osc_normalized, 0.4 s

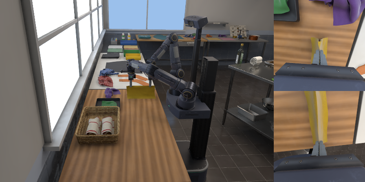R 322 -168 119, 0 0 -100, -4 -100 0, 2. L 505 -175 117, 0 0 -100, -4 -100 0, 2. Base. Camera 616 1813 905, -8 -92 -39, -100 8 2

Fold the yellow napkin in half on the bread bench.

[0.005, 0.001, 0.105, 0.000, 0.000, 0.000, 0.91, -0.003, -0.003, 0.112, 0.000, 0.000, 0.000, 1.00, 0.000, 0.000, 0.000]
